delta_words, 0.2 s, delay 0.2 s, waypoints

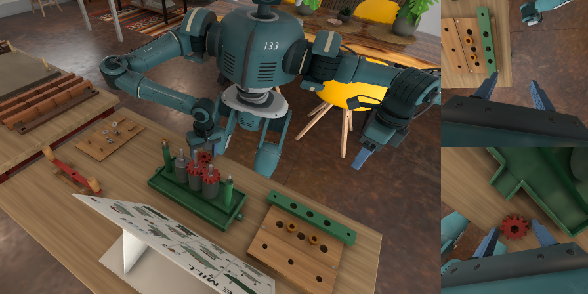R -30 657 590, 0 100 0, -91 0 -41, 70. L 394 449 417, -1 100 -1, 73 1 68, 68. Base. Camera 1475, 3 72 70, 100 -5 0

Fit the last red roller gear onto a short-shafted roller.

R down 3 tipaway 0 L right 0 tipaway 1 B501500500
